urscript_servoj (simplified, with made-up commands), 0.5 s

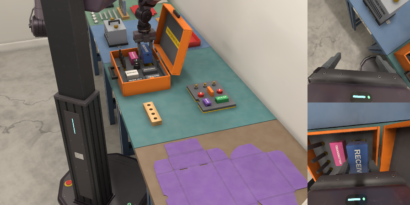R joints 63 22 -108 82 -59 -21 -72, 398 -78 883, 0 -1 -100, 65 -76 0, 48. L joints -22 -9 38 119 -63 -68 26, 338 337 969, 34 0 -94, 0 -100 0, 110. Torso joints 942. Base. Camera -1229 -908 1817, 74 36 -57, 42 -91 -3
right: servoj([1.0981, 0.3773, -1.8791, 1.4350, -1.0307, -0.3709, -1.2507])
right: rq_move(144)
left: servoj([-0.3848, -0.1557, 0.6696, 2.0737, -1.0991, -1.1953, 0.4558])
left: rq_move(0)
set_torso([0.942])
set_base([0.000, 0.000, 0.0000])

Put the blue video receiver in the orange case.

right: servoj([1.0907, 0.3810, -1.8852, 1.4157, -1.0050, -0.3674, -1.2760])
right: rq_move(167)
set_base([0.000, 0.000, 0.0001])
